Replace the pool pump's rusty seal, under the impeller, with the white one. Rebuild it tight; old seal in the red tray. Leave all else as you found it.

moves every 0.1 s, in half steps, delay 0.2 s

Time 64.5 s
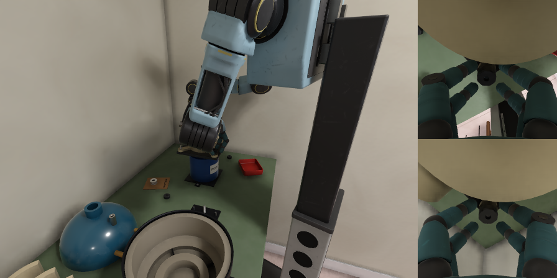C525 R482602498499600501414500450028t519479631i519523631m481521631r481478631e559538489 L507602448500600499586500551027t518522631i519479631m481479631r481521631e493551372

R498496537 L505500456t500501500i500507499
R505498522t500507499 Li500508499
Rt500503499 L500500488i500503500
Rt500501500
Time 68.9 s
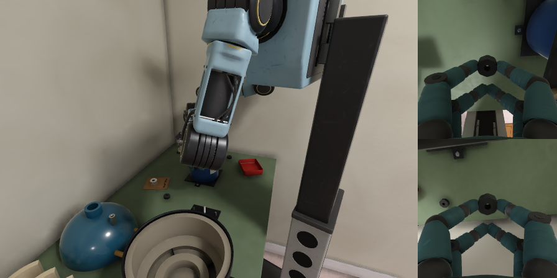C525 R498614521500600500415500552020t519483630i519518631m481505626r481495626e564540490 L488613427501600500541500591020t518518630i519482631m481494627r481506627e496552352

R597624460502610501500 L490630486m500507497
R580602457502588501500 L495608492i500521492r500493497
R553578465500556500500 L499580497m500506497
R529558481500530500500 L503558499r500494497
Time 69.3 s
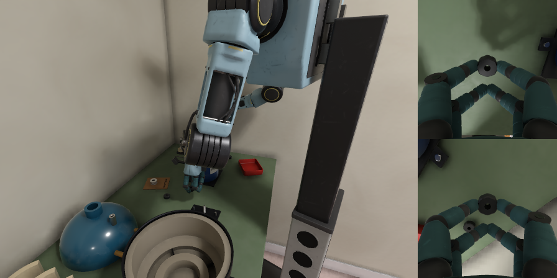C525 R513636517500600500466500594020t519483630i519518631m481505626r481495626e572547483 L485636424501600500535500594020t518518630i519482631m481494627r481506627e497553354

R511542490 L501538498i500520492
R503528495t500513495i500477489m500489494r500511494 L503526499t500491497i500515494m500505498r500496498
R501516498t500504498i500492497m500496498r500504498 L501516498t500497499i500505498m500502499r500498499
Rt500499500i500501500m500501500r500499500 Lt500501500i500499500m500499500r500501500
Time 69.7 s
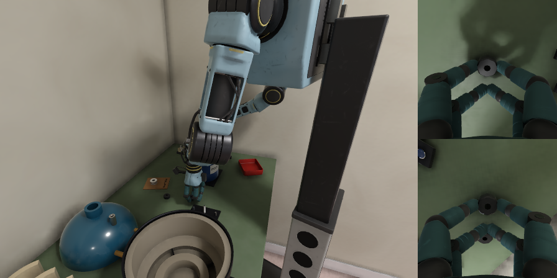C525 R518645514500600500484500599020t519483630i519518631m481505626r481495626e572548479 L485646424500600500535500594020t518518630i519482631m481494627r481506627e499553358

R501502498t500497500i500503500m500503500r500497500 Lt500503500i500497500m500497500r500503500
Rt500496500i500505500m500505500r500495500 Lt500505500i500495500m500495500r500505500
Rt500493501i500507500m500512503r500487503 Lt500509500i500493500m500486502r500514502
Ri500505500m500514504r500486504 Lt500506501i500495500m500485503r500514503
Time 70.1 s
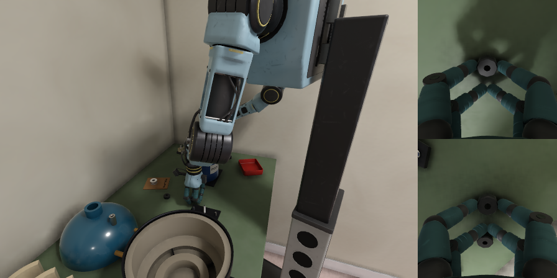C525 R519647514500600500484500599025t519480630i519521631m481508626r481492627e570548479 L485647424500600500535500593025t518520631i519479631m481492628r481508628e499554359

Rt500497501i500502500m500513504r500487504 Lt500502501i500498500m500487503r500513503
Rm500509502r500491502 Lm500492502r500508502
Lr500505501
Rm500503501
